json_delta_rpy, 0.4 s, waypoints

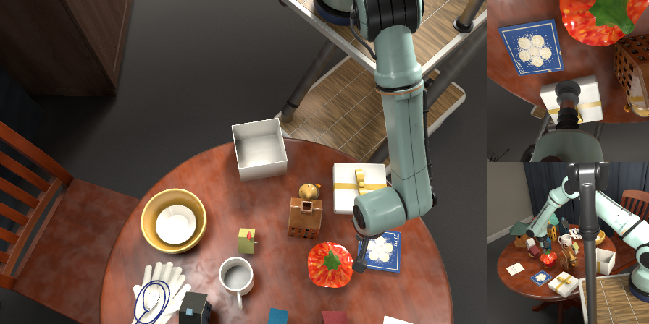R 693 412 164, -1 0 -100, 69 -72 0, 40. Camera 1031 474 1264, -22 -32 -92, -74 67 -6

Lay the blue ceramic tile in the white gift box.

{"arm": {"position": {"x": -50.3, "y": 42.7, "z": -63.5}, "rotation": {"roll": -0.2, "pitch": -0.4, "yaw": 0.0}}}
